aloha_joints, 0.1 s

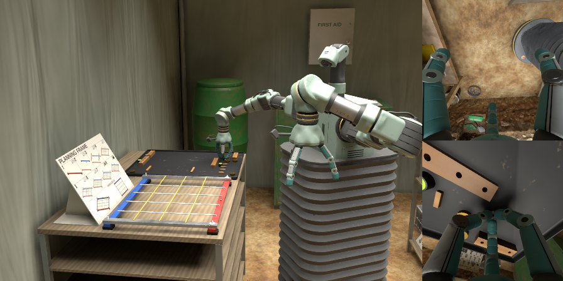R joints 95 94 -123 59 -97 78 -124, 229 -765 22, 0 0 -100, -44 -90 0, 7, tips 0 -9 146, 11 6 146, -12 6 146. L joints 119 72 -91 107 -132 148 -111, 383 416 328, 0 0 -100, 0 -100 0, 142, tips 0 82 147, 71 -41 147, -71 -41 147. Torso joints 357. Base. Camera 981 1463 743, -28 -92 -26, -95 30 -2
[2.075, 1.251, -1.582, 1.872, -2.308, 2.576, -1.932, 1.00, 0.000, 0.082, 0.147, 0.071, -0.041, 0.147, -0.071, -0.041, 0.147, 1.656, 1.636, -2.149, 1.025, -1.689, 1.357, -2.167, 0.05, 0.000, -0.009, 0.146, 0.011, 0.006, 0.146, -0.012, 0.006, 0.146, 0.357, 0.000, 0.000, 0.000]

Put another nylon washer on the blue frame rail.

[2.076, 1.251, -1.582, 1.873, -2.308, 2.576, -1.932, 1.00, 0.000, 0.082, 0.147, 0.071, -0.041, 0.147, -0.071, -0.041, 0.147, 1.669, 1.655, -2.097, 1.044, -1.760, 1.418, -2.173, 0.00, 0.000, -0.002, 0.142, 0.000, 0.001, 0.140, -0.001, 0.001, 0.141, 0.357, 0.000, 0.000, 0.000]
